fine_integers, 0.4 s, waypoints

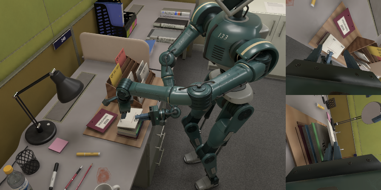R 518 26 89, 97 -22 -14, 13 -7 99, 5. L 606 76 229, 8 -34 -94, -3 -94 33, 70. Base. Camera 703 883 1047, -18 -72 -67, -96 26 -2
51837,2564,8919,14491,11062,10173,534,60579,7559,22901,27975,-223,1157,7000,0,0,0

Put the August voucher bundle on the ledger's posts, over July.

51842,2554,7952,14777,11280,10168,2034,60566,7585,22924,27974,-224,1159,7000,-6,21,-2
